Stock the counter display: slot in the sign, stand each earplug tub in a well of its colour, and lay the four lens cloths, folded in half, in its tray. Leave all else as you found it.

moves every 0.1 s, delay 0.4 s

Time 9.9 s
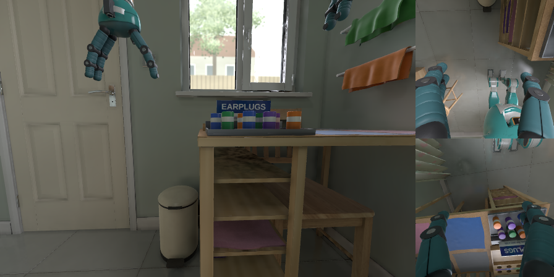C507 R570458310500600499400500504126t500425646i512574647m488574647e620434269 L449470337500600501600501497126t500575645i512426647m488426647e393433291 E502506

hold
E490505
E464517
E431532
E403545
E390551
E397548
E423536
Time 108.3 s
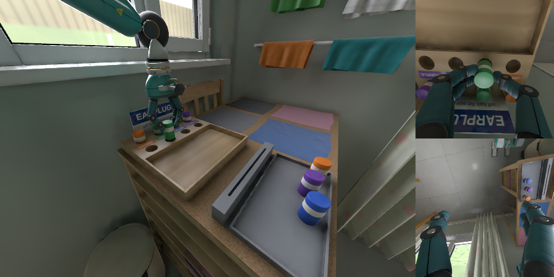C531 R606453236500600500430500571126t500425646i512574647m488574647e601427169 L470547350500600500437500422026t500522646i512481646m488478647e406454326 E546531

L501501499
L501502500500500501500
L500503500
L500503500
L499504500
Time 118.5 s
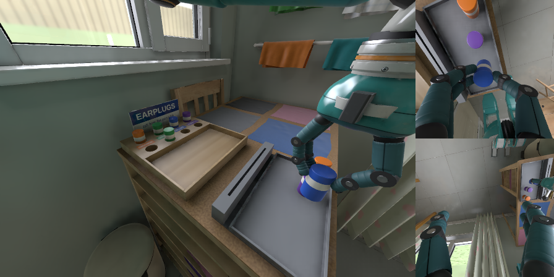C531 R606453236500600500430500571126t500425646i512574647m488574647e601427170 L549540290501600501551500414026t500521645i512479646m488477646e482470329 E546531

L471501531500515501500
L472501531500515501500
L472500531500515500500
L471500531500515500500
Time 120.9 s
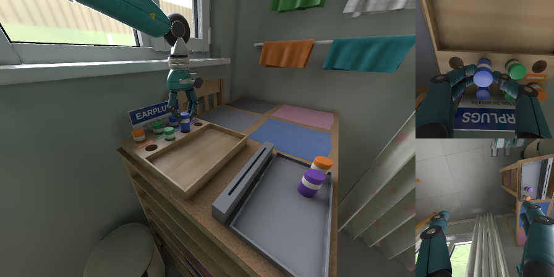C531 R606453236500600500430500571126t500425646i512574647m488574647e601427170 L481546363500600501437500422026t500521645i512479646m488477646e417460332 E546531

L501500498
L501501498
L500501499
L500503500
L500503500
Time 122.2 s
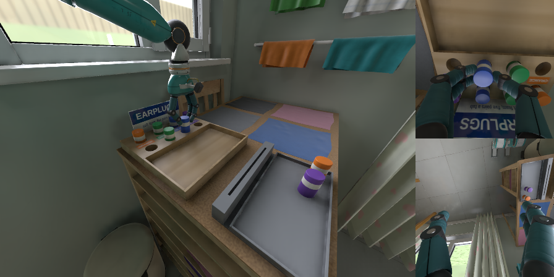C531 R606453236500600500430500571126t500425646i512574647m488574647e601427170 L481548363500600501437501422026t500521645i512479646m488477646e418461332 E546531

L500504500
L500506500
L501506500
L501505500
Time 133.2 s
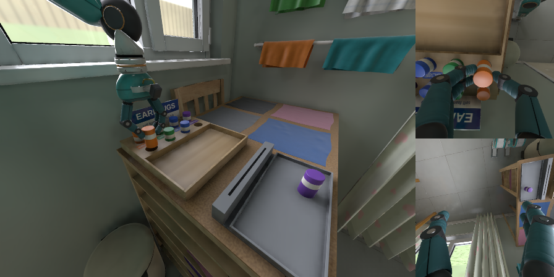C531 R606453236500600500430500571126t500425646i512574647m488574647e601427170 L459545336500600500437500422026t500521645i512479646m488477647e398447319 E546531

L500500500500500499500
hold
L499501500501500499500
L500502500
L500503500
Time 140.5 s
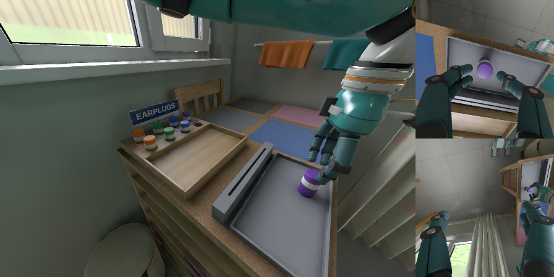C531 R606453236500600500430500571126t500425646i512574647m488574647e601427170 L558546302500600501455501411043t500530646i512471646m488471647e488474325 E546531

L500510500
L500508500
L500505500
L500503500
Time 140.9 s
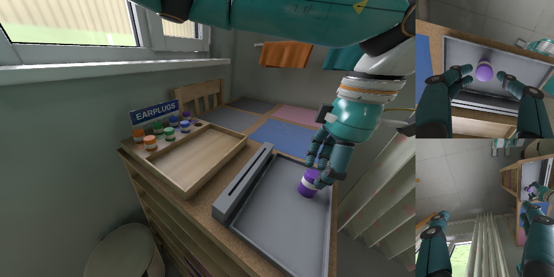C531 R606453236500600500430500571126t500425646i512574647m488574647e601427170 L558550301500600500455500411043t500530646i512471646m488471647e488476325 E546531

hold
hold
hold
Lt500494500i500505500m500505500
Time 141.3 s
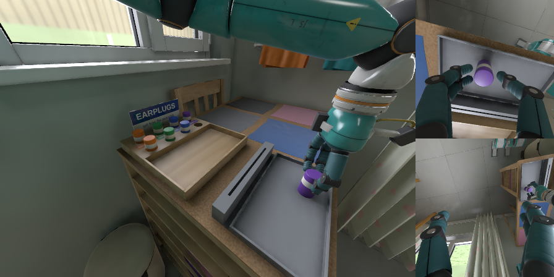C531 R606453236500600500430500571126t500425646i512574647m488574647e601427170 L558553301500600501455501411043t500530646i512471646m488471647e488478325 E546531

hold
Lt500494500i500505500m500505500
Lt500494500i500505500m500505500
Lt500494500i500505500m500505500
Lt500499500i500505500m500501500
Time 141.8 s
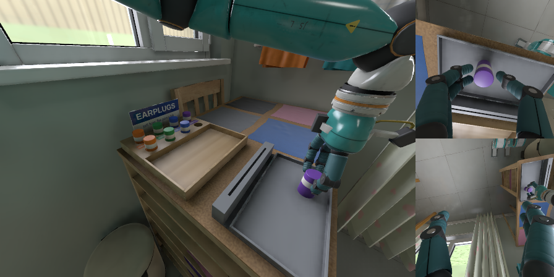C531 R606453236500600500430500571126t500425646i512574647m488574647e601427170 L558554301500600501455501411038t500528646i512473646m488473647e488479324 E546531

Lt500498499i500501500m500501499
Lt500494498i500502499m500504499
Lt500490496i500505498m500507498
Lt500488496i500507498m500509498
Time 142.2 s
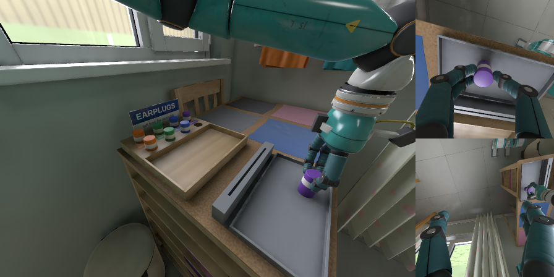C531 R606453236500600500430500571126t500425646i512574647m488574647e601427170 L558554301500600501455501411028t500522646i512478647m488477647e488479324 E546531

hold
Lt500490497i500507498
hold
hold
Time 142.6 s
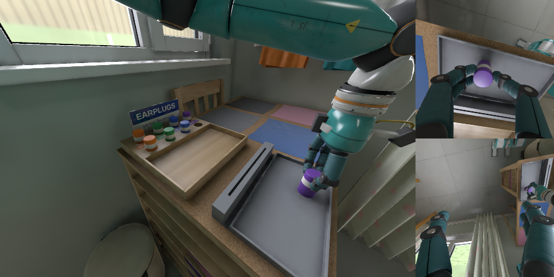C531 R606453236500600500430500571126t500425646i512574647m488574647e601427170 L558554301500600501455501411026t500521645i512478646m488477647e488478324 E546531

L500493500
L500485500
L500477500
L498472502
L492471509
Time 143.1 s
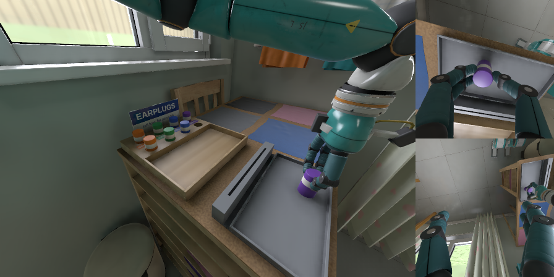C531 R606453236500600500430500571126t500425646i512574647m488574647e601427170 L558553301500600501455501411026t500521645i512478646m488477647e488478324 E546531

L485476518499501500500
L479486525
L475496529500501500500
L473501530500502501500
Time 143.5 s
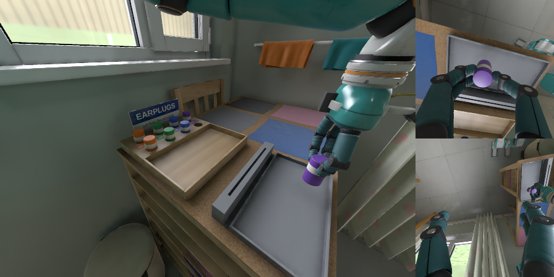C531 R606453236500600500430500571126t500425646i512574647m488574647e601427170 L557543302501600501455501411026t500521645i512478646m488477647e487473326 E546531

L473501530500502501500
L473501530
L473500531500501500500
L473501531500502500500e471493506
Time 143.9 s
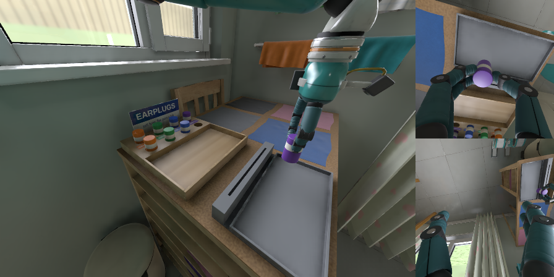C531 R606453236500600500430500571126t500425646i512574647m488574647e601427170 L547538314501600500453501412026t500521645i512478646m488477647e476469331 E546531

L474501531
L475500530500501500500
L473501530500502501500
L473501530
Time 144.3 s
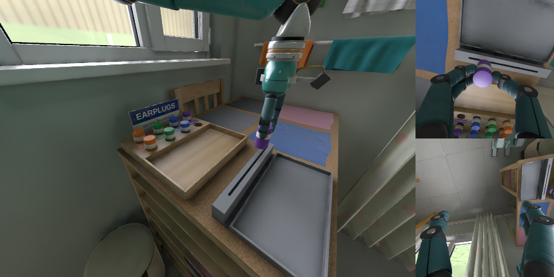C531 R606453236500600500430500571126t500425646i512574647m488574647e601427170 L535538327500600500451500413026t500521645i512478646m488477647e463468336 E546531

L474500531500501500500
L474500531500502500500
L474500531
L473501530501501500500
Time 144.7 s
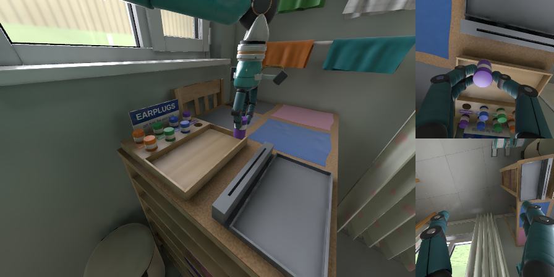C531 R606453236500600500430500571126t500425646i512574647m488574647e601427169 L525539339500600500449500414026t500521645i512478646m488477647e451466337 E546531

L474501530501502500500
L474500531
L474501531500501500500
L475503529500501500500
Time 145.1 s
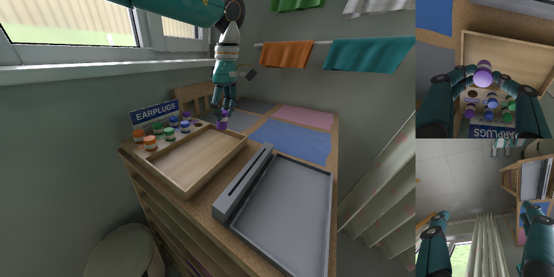C531 R606453236500600500430500571126t500425646i512574647m488574647e601427169 L512539354500600500447500415026t500521645i512478646m488477647e441465337 E546531

L477505526500501500500
L483510520
L487515515
L492514510
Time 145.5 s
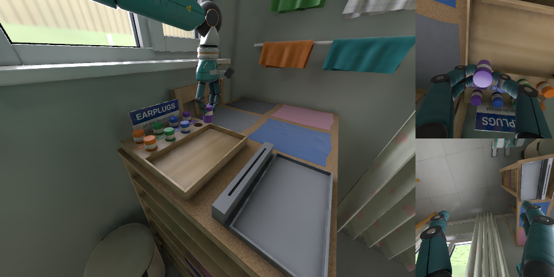C531 R606453236500600500430500571126t500425646i512574647m488574647e601427169 L500539368500600500445500416026t500521645i512478646m488477647e434464336 E546531

L495510506
L498506502
Lt500491497i500508497m500510497
L500500500
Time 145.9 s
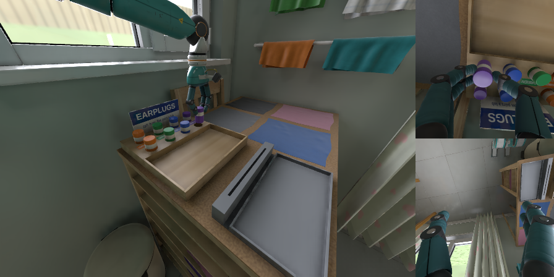C531 R606453236500600500430500571126t500425646i512574647m488574647e601427169 L493544376500600500444500417026t500521645i512478646m488477647e432466336 E546531

hold
hold
L500500499501501499500
L500500497502501499500
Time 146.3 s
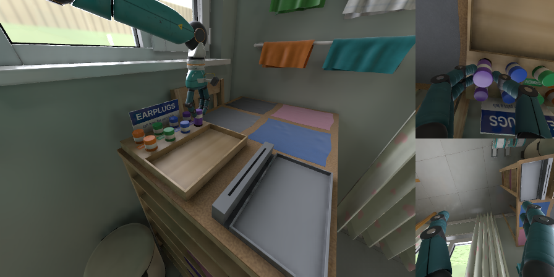C531 R606453236500600500430500571126t500425646i512574647m488574647e601427169 L492547377500600500444500417026t500521645i512479646m488477647e432468336 E546531

L499501498
L499502499
L500503500
L500504500
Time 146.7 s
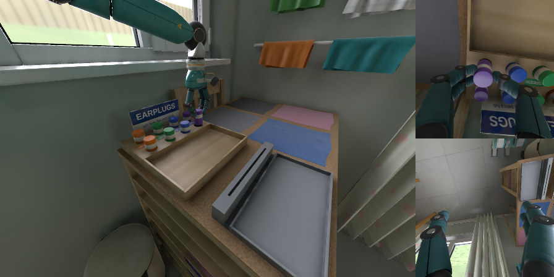C531 R606453236500600500430500571126t500425646i512574647m488574647e601427169 L492547377501600501444501417026t500521645i512479646m488477647e431468336 E546531

L500504500
L500504500e501498500
L500504500
L500503501
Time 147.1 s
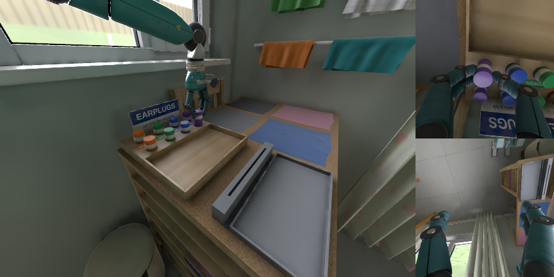C531 R606453236500600500430500571126t500425646i512574647m488574647e601427169 L492547376501600502444502417026t500521645i512479646m488477647e430468336 E546531

L500502500
hold
hold
hold
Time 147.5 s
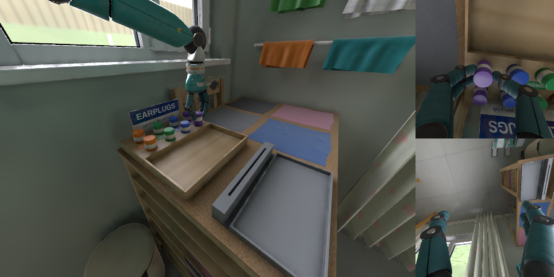C531 R606453236500600500430500571126t500425646i512574647m488574647e601427170 L492549376501600502444502417026t500521645i512479646m488477647e431467336 E546531

L500502500
L500505500
L500506500
L500506500
L500505500
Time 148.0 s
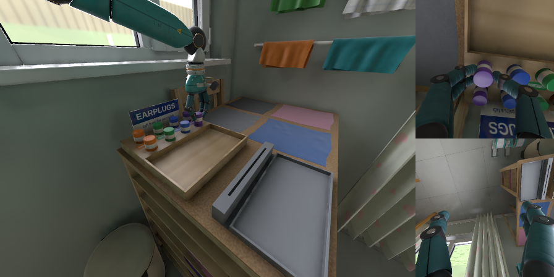C531 R606453236500600500430500571126t500425646i512574647m488574647e601427169 L492550376501600502444502417026t500521645i512479646m488477647e431468336 E546531

L500505500
hold
hold
Lt500493498i500505499m500507498
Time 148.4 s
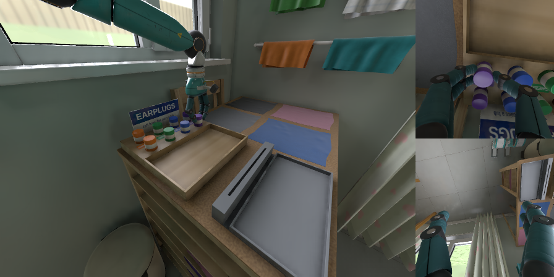C531 R606453236500600500430500571126t500425646i512574647m488574647e601427169 L492552376501600502444502417026t500521645i512479646m488477647e431469336 E546531

Lt500498500i500502500m500502500
Lt500501500i500499500m500499500
Lt500502500i500498500m500498500
Lt500503500i500497500m500497500
Lt500504500i500496500m500496500
Lt500504500m500497500
Lt500503500m500499500
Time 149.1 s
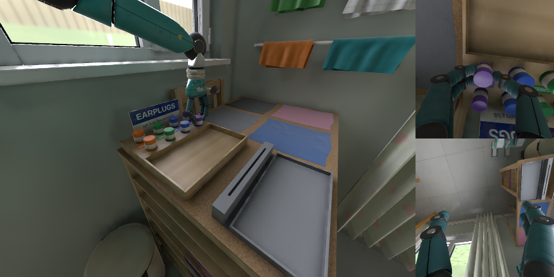C531 R606453236500600500430500571126t500425646i512574647m488574647e601427170 L492553376501600502444502417028t500522646i512478646m488476647e432469336 E546531

Lt500502500
Li500499500
hold
hold
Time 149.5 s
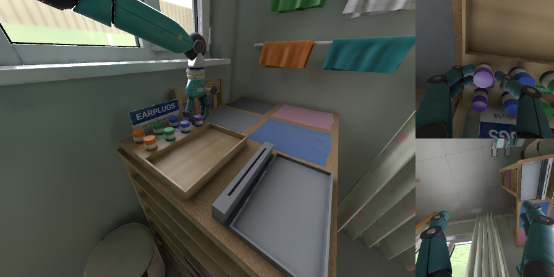C531 R606453236500600500430500571126t500425646i512574647m488574647e601427169 L492553376501600502444502417037t500527646i512474646m488472647e432470336 E546531

Rt500508500i500492500m500492500 L500492500
Rt500512500i500488500m500488500 L500483500
Rt500511500i500489500m500489500 L501473499
Rt500508499i500490499m500490499 L502469497500499500500
R501502499500497500500t500507500i500489500m500489500 L507468492500494499500
R502504498500494500500t500506500i500489500m500489500e499499495 L511473485499490500500
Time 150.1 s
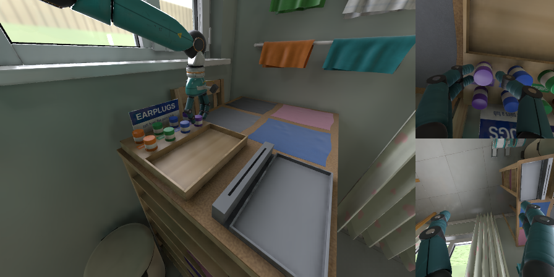C531 R606453236500600500430500571121t500430646i512568647m488568647e601427169 L492551377501600502444502417038t500528646i512473646m488473647e431469336 E546531

R503505497500492500500t500506500i500488500m500488500e498497493 L515480480499486500500
R503505496500491500500t500507500i500489500m500489500e497495492 L518486477499482500500
R503506496500490500500t500508500i500489500m500489500e497496491 L518489475499481500500
R502505496500490500500t500508500i500488500m500488500 L519487475500481500500
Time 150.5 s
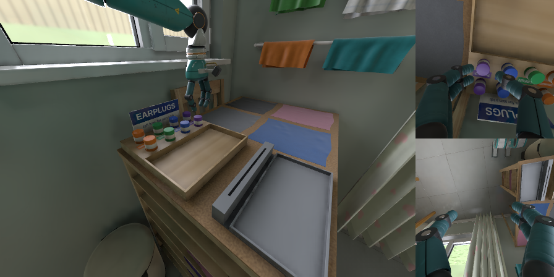C531 R606453236500600500428500570098t500441646i512556647m488556647e601427169 L493539375502600502447503415038t500528646i512473646m488473647e429463336 E546531

R503506496500490500500t500509500i500488500m500488500 L518488475500481500500
R504507496500490500500t500509500i500488500m500488500 L518489475499481500500
R503506496500490500500t500509500i500495500m500495500 L518488476499481500500
R502505497500490500500t500511500i500495500m500495500 L519488476499482500500
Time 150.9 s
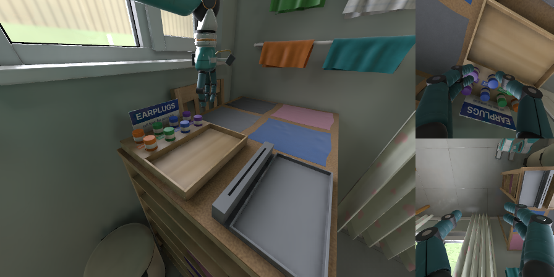C531 R607456234500600500420500559076t500449646i512542647m488542647e600425166 L500532365501600502470502405038t500528646i512473646m488473647e431460336 E546531

R503506497500490500500t500512500 L518488475499482500500
R503506496500490500500t500503499i500495499m500495499 L518488475500481500500e514493501
R503506496500490500500t500511497i500490497m500490497 L518488475500481500500e516492500
R503506496500490500500t500504499i500498499m500498499 L518488475499481500500
